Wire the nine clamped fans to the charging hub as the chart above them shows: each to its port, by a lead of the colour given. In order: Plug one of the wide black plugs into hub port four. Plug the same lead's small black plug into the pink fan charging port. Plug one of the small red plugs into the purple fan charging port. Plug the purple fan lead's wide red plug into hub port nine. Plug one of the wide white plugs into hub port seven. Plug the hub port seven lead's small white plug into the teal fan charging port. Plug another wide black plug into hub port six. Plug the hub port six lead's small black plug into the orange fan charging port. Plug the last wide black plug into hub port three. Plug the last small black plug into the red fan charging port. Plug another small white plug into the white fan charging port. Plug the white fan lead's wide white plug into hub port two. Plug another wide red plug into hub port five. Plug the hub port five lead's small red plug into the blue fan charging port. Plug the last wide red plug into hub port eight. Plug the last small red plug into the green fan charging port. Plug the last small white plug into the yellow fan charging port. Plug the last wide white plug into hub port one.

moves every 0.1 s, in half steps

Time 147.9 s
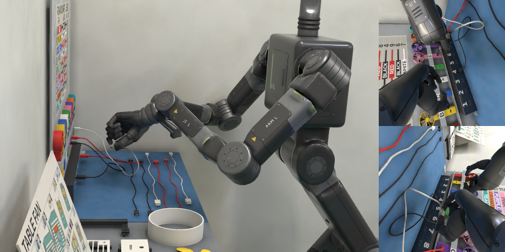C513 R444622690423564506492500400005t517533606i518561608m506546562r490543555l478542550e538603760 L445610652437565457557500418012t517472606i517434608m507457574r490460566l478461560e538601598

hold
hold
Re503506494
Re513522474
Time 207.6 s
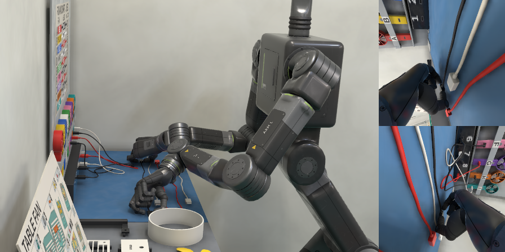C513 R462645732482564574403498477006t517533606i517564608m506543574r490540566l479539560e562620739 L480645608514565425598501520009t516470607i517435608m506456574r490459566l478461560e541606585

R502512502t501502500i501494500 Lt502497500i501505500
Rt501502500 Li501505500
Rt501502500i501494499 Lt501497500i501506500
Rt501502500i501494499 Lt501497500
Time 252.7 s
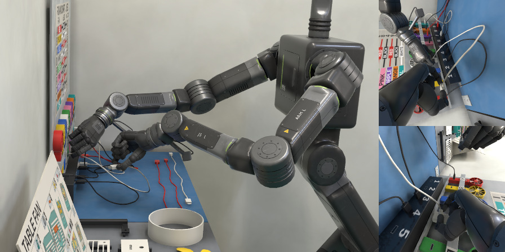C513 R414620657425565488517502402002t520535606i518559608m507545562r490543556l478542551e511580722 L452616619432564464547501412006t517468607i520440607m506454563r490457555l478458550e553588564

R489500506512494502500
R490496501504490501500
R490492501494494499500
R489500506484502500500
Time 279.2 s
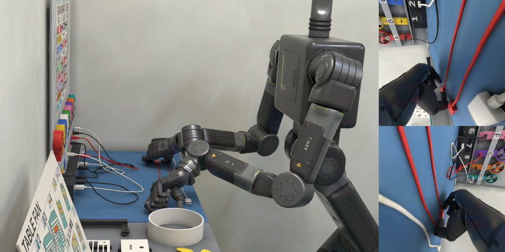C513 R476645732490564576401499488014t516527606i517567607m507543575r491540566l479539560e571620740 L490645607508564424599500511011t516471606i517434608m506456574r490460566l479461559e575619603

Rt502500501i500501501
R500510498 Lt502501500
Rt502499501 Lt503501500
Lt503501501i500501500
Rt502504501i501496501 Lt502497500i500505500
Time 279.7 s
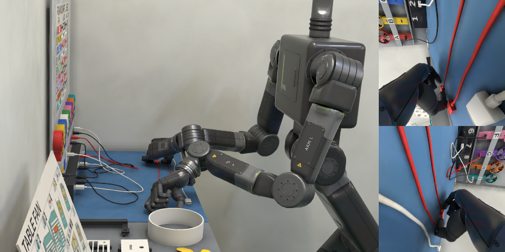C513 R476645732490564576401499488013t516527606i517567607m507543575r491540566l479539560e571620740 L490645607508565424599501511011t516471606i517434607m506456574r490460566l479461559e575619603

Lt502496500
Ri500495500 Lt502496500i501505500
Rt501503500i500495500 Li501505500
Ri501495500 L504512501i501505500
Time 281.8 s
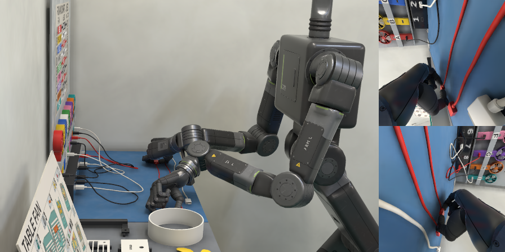C513 R476645732490564576401498488003t517535606i518562608m507544565r490541558l479541553e571620740 L490645607507564424599502511004t518467606i518440609m506456574r490460566l479461559e575619602

Li501507499
hold
Rm500501499r500501499l500501499 Li501503498
Lt500491496i502510494m500500499r500500499l500500499
Lt502482491i504518488m500500497r500500497l500500497
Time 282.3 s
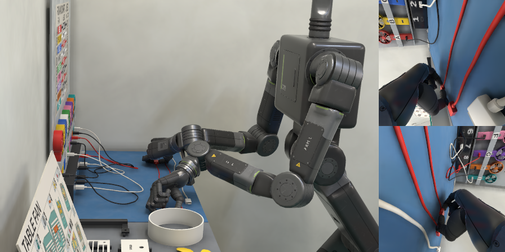C513 R476645732490564576401498488004t517535606i518562608m507544563r490542556l478542551e571620740 L490645607507564424599501511002t518466605i518441608m506456574r490460565l478461559e575619602

Rt503521487r499502499 Lt503478487i505522485l501500497
Lm500500497r500500497
Lm500500497r500500497l501499498
Lm500500497l501499498
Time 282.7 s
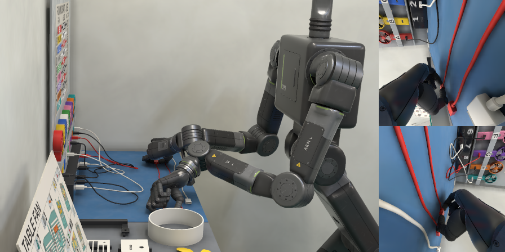C513 R476645732490564576401498488004t517535606i518562608m507545563r490543555l478542551e571620739 L490645607507564424599501511001t518465605i518441608m506456570r490460562l479460556e575619602

Lm500500497r500500497l500500498
Lm500500497l500500498
Lm500500497r500499497l500500498
hold
Lm500500497l500499498
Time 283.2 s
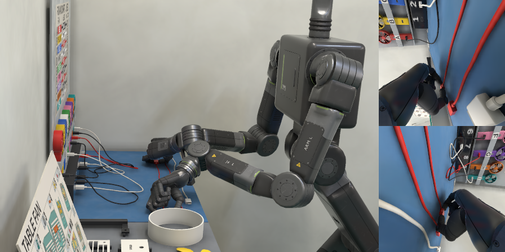C513 R476645732490564576401498488004t517535606i518562608m507545563r490543555l478542551e571620739 L490645607507564424599501511001t518465606i518441608m507456565r490460558l479460553e575619602

hold
R504510499 L504512499m500499498r500499499
R504500499 L504506499
R504488499 L504498499
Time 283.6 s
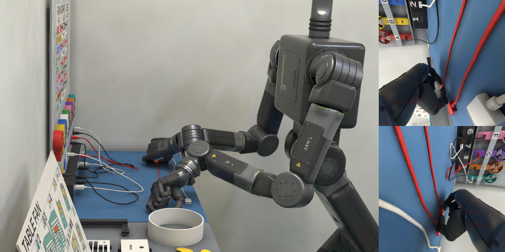C513 R476645732490564576401499488004t517535606i518562608m507545563r490543555l478542551e571620739 L490645607508565424599501511001t518464606i518441609m507455563r490458557l478459551e575619602

R504470499 L504488499i505523484r499499499l500499500
R502454498500498500500t504520487i505478486 L504478499
R501444496500492500500t503515490i504482489m500501499 L502464502t501483489i504520486r499499499l500499499
R501444494500484500500t502511493i503486492m500501498r500501499l500500499 L499456506500502500500t501487492i503516490m500499499r500499498
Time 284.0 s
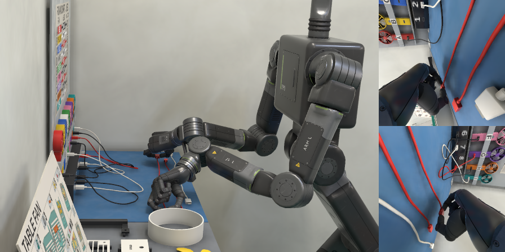C513 R477638731489565576401499486004t518534606i518561608m507545563r490543555l478542551e570620740 L491641607508564424599500511001t518465606i519442609m506455563r490458556l478458551e574618602

R499448494500474500500t500509495i502488494m500501499 L498448512500506500500t500491495i502512493
R499454496500466500500i502489494 L498444516500510500500r500499500
R502458498500462500500m500500501r500499501l501500501 L497438521500516500500
R501462496502464500500 L497440523498518500500
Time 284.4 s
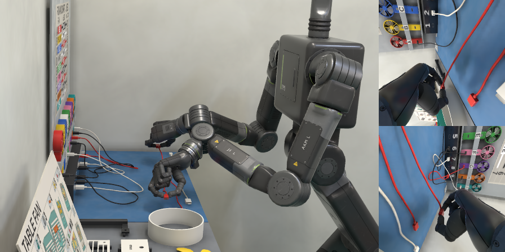C513 R476629730474564572406499466005t518533606i518561608m507546562r490544555l478542550e571618749 L490631610503565424600500504002t518465606i519442609m506454562r490457555l478457550e572618602

R501470496500472500500t501512494i502488494 L497452521498516500500
R501478496500480500500t501511494i502489494 L498466514500512500500
L499482506
L500492500
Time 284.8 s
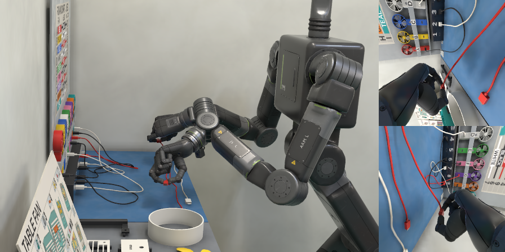C513 R476624730463564567412500452005t518533606i518561608m507546562r490543556l478542551e572616755 L489623614496564423600500496002t518465606i519442609m506454562r490457555l478457550e571617602

hold
hold
R500498498
B501501500
B506506500
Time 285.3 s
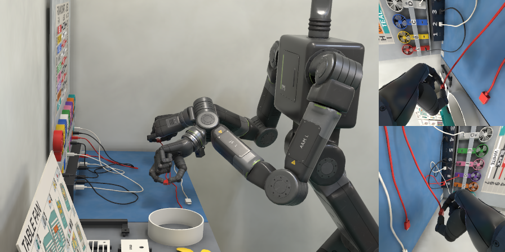C513 R476624730463564567412499452005t518533606i518561608m507546562r490543556l478542551e572616755 L489623613497564423600500496002t518465606i519442609m506454562r490457555l478457550e571617602

B515515501
B520521502
B518519502
hold
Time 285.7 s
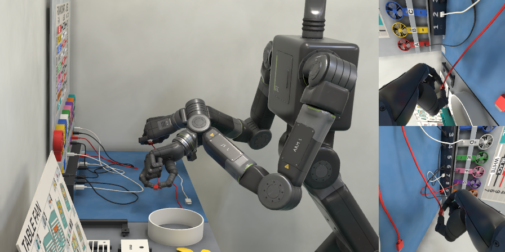C513 R468624719463564567412500452005t518533606i518561608m507546562r490543556l478542551e565616747 L482624603497565424600500496002t518465606i519442609m506454562r490457555l478457550e565617593

hold
hold
hold
hold
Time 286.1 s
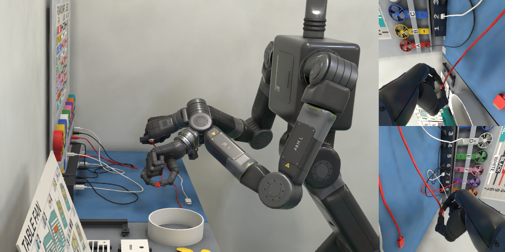C513 R470624722463564567412499452005t518533606i518561608m507546562r490543556l478542551e566616747 L484623606497564423600500496002t518465606i519442609m506454562r490457555l478457550e565617593

hold
hold
hold
hold
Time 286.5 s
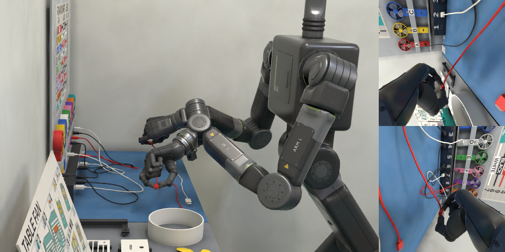C513 R469624720463564567412500452005t518533606i518561608m507546562r490543556l478542551e565616746 L483623604497564423600500496002t518465606i519442609m506454562r490457555l478457550e565617593

hold
hold
R504496487500498500500 L483496512500516500500
R507496477 L465492527500532500500
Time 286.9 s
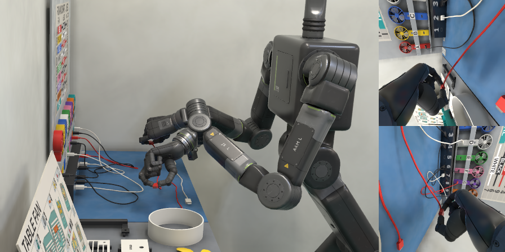C513 R470624720462564567413499451005t518533606i518561608m507546562r490543556l478542551e565616746 L481623606492564424600500490002t518465606i519442609m506454562r490457555l478457550e565617593

R510494468500496498500 L454490534502540500500
R510494468500496498500 L454490534502542500500t501489494i502512492m500501501l500501501
R510494468500496500500 L454490534500542500500t502487493i503514491
R510494470500496500500 L454488536500542500500t502485491i504516489e473480465
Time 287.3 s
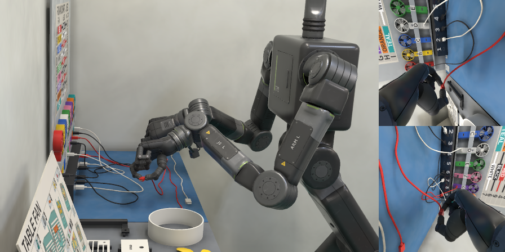C513 R472623714461565566414500449005t518533606i518561608m507546562r490543556l478542551e565617743 L472621613472564428593500463002t518465606i518442609m506455562r490456556l478458551e561615590

R510494470500496500500 L454490536500542500500t502483489i504518487l501500500e469478464
R510494470500496500500 L454490534502542500500t502480488i505520486e471478465
R510496468500496500500 L456490536502542500500t502478486i505522484
R510494468500496500500 L454488534502542502500
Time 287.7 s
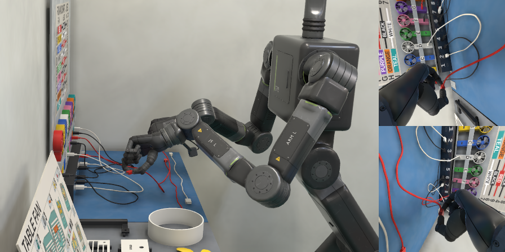C513 R474623708459565565415500447005t518533606i518561608m507546562r490543556l478542551e565618741 L462619621454564439579499439002t518465606i518442609m506455563r490456556l478458551e555611584

R510494470500496500500t500510495 L454490534502542502500
R511494472500496500500 L454490534502542500500
R510494470500496500500 L456488534500542500500
R510494470500496500500 L454488536500542500500
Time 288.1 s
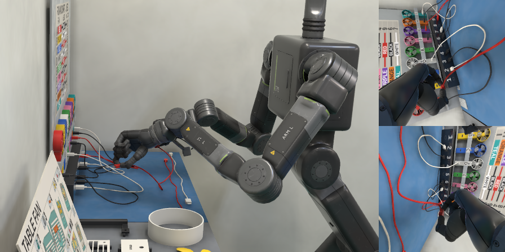C513 R476622702458565563417500445005t517533606i518561608m507546562r490543556l478542551e565619737 L452617629438564454559499419002t518465606i518442609m506455563r490456556l478458551e549606579

R512494470500496500500 L454488536502542502500
R512494470500496500500 L454488534502542500500
R512496470500494500500 L454490536502542500500
R510496470 L454490536500542500500
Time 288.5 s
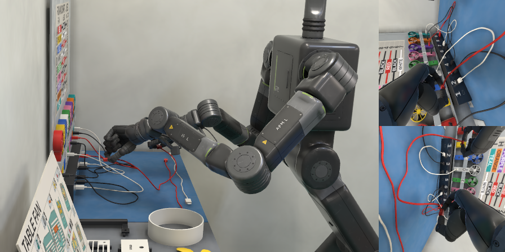C513 R478621697456565562418500442005t517533606i518561608m507546562r490543556l478542551e565620734 L444616636429564471538500408002t518465606i518442609m506455563r490456556l478458551e541598576

R511496472500496500500 L454492534500542500500
R510494470500496500500 L449494529502538500500
R510494470500496500500 L442506517502528500500
R512494470500496500500 L433516509502520500500
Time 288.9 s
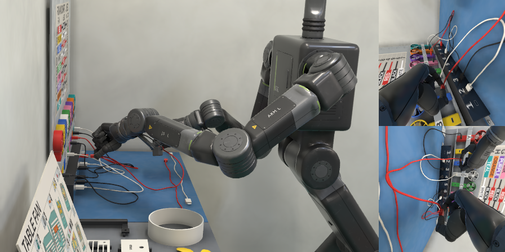C513 R480620691454565561420500440005t517533606i518561608m507546562r490543556l478542551e565621731 L432616642424565490513500401002t518465606i518442609m506455563r490456556l478458551e532588576

R513494472500496500500 L431522499
R511494474500496500500 L436520492e464466537
R507496479 L455514494e475476529
R506496485500498500500 L473506495500500502500e484484520
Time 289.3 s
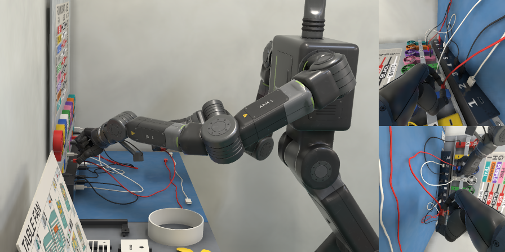C513 R481620686453565560421500438005t517533606i518561608m507546562r490543556l478542551e565621728 L420620641424565492510500401002t518465606i518442609m506455563r490456556l478458551e525581583

L490502499t502480487i504520485
Lt502484490i504517488m500499499r500500499
Lt501489494i502513492m500499498l500499499
Lt501491494i502511493m500499499
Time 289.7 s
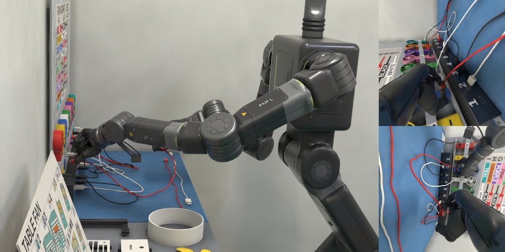C513 R481619686453565560422500438005t517533606i518561608m507546562r490543556l478542551e565621727 L419620641424564493510500401002t519465606i520442609m506454561r490457555l478458550e524580584

hold
Lt501490495m500501501l500501501
hold
hold
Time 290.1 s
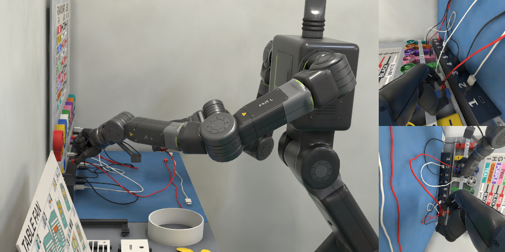C513 R481619686453565560422500438005t517533606i518561608m507546562r490543556l478542551e565621727 L419620641424564492510500401002t519466606i518442609m507455562r490457555l477458551e524580584

L504498499
hold
hold
hold
L496494499498500498500
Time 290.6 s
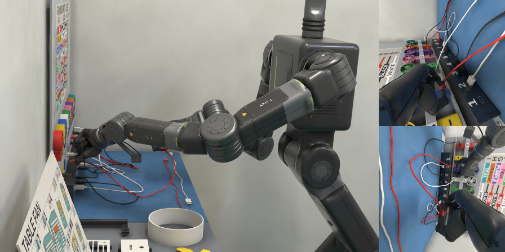C513 R481619686453565560422500438005t517533606i518561608m507546562r490543556l478542551e565621727 L420620641424564492510500401002t519466606i518442609m507455562r490457555l477458551e524581584

L490492499494500499500
L488492500492500499500
L490496501
L496498497496500501500
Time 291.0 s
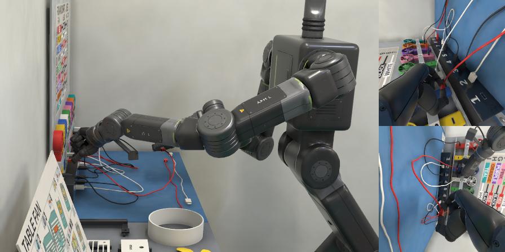C513 R481619686453565560422500438005t517533606i518561608m507546562r490543556l478542551e565621727 L417620641424565490510496401002t519466606i518442609m507455562r490457555l477458551e523578586

L499498496
L498496498
L497496504
L498496500
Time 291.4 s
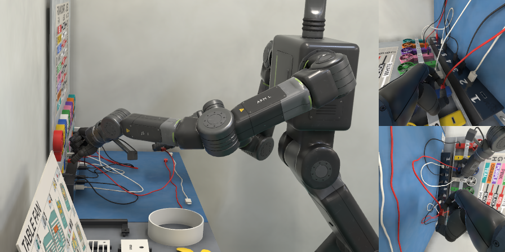C513 R481619686452565560422500438005t517533606i518561608m507546562r490543556l478542551e565621727 L417620641424564489510495401002t519466606i518442609m507455562r490457555l477458551e522578587

L498498496t500487493i503512492m500500501r500500501l501500500
L498498498t500485492i503514491
L496500502502502500500t501483490i502517489
L496500499508504501500t501481489i500518487
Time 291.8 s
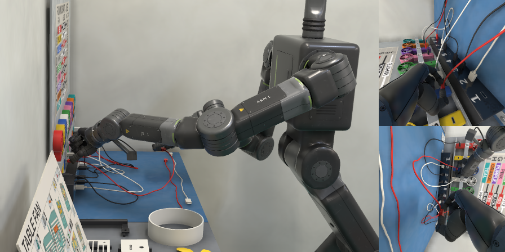C513 R482619686452565560422500438005t517533606i518561608m507546562r490543556l478542551e565621727 L417620641424565490510496401002t518466605i520442609m506455563r490457556l478458551e522578588

L497500490514506502500t502479487i503521485
L495502491512502502500t502478486i504521484
L492504497504496501500
L490496503494490499500
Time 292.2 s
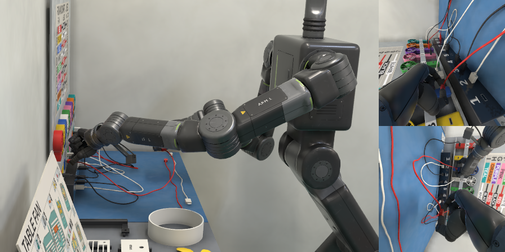C513 R482619686452565560422500438005t517533606i518561608m507546562r490543556l478542551e565621727 L416620641424564495509502400002t519465606i519442609m506455563r490457556l478458551e523580588

L488490503486490498500
L490496497484496498500
L491504489484504498500
L491500491492508499500
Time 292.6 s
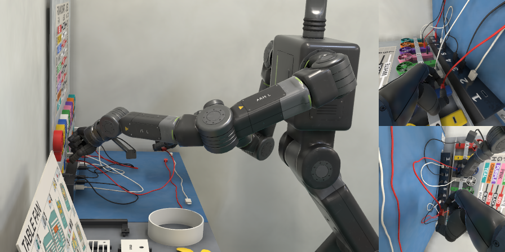C513 R482619686452565560422500438005t517533606i518561608m507546562r490543556l478542551e565621727 L416620641425565487510492401002t520465606i519442608m506455563r490457556l478458551e521577589

L487494496500508500500
L487498494512502502500
L489504489517496504500
L491506491
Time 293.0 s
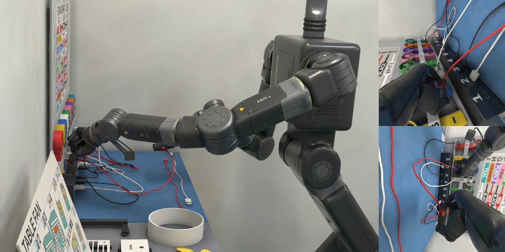C513 R482619686452565560422500438005t517533606i518561608m507546562r490543556l478542551e565621727 L415619641424565493508498400002t520465606i519442608m506455563r490457556l478458551e521578589

L489500493502496500500
hold
hold
hold
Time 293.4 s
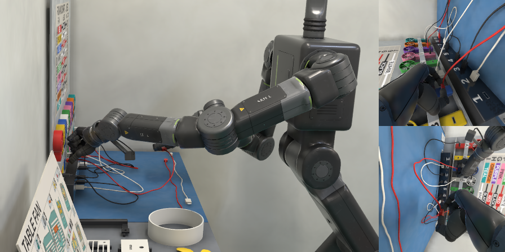C513 R482619686452565560422500438005t517533606i518561608m507546562r490543556l478542551e565621727 L415619641424565492509499400002t520466606i519442608m506455563r490457556l478458551e521578589

L493498495t500488494i502512494
L496498497t500501500i500501500
L499498496502500502500i500499500
L502500498t500502500i499498500
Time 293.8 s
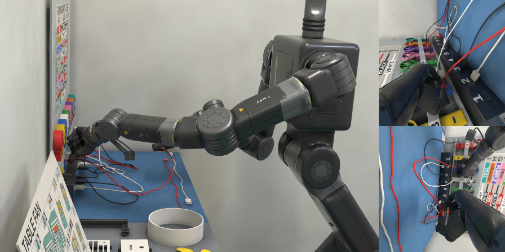C513 R481619686453565560422500438005t517533606i518561608m507546562r490543556l478542551e565621727 L415619641424564493509500400003t520467606i519441608m506455563r490457556l478458551e522578589

L508502499t500503500i500498500
L512504500t500503501i500498500
L518508502t500502500i500497500
L523508503t499500500m500501502r500501502l500501501e507504479
